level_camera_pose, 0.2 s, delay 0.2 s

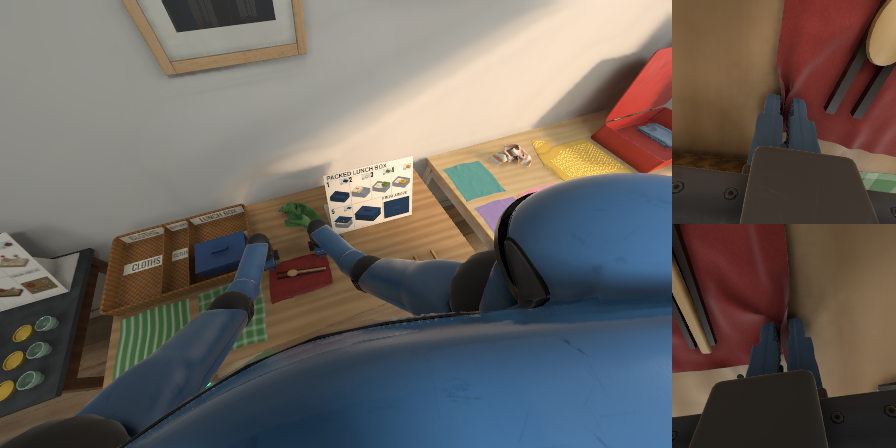R -69 951 422, 0 100 0, -26 0 97, 10. L -281 952 362, 0 100 0, 29 0 -96, 9. Base. Camera 1726, 0 85 52, 100 0 0
R483738356500600500474500597010 L430738340500600500529500404009 B500500500

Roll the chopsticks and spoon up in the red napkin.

R483738356500600500474500597014 L430738341500600500529500404014
